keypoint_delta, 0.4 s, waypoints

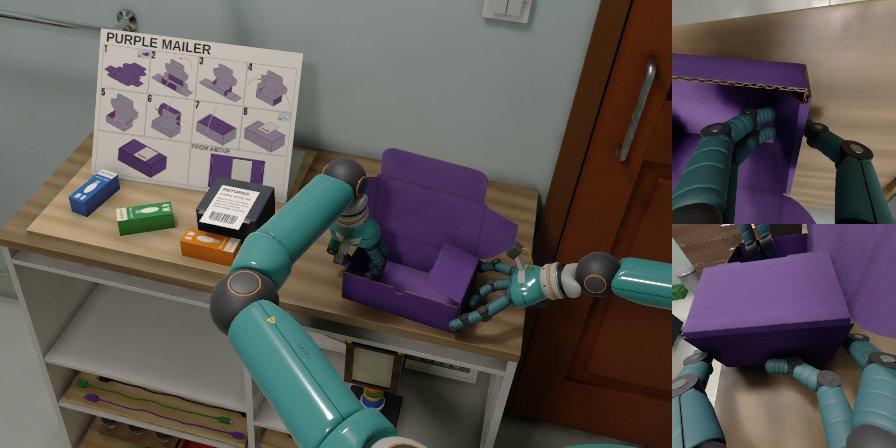R 270 966 962, -79 53 30, 39 6 92, 92, tips 0 -85 139, 12 59 146, -12 -12 130. L 84 962 1021, 18 97 17, -92 10 39, 23, tips 0 23 146, 12 -17 146, -12 -16 146. Base. Camera 995, 2 64 76, 100 -4 0

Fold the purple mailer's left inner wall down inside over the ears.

R499500500506501514495499488t500504502i500493501m500504502 L507503496506497501465505519t500467484i500524490m500523490 B500500500
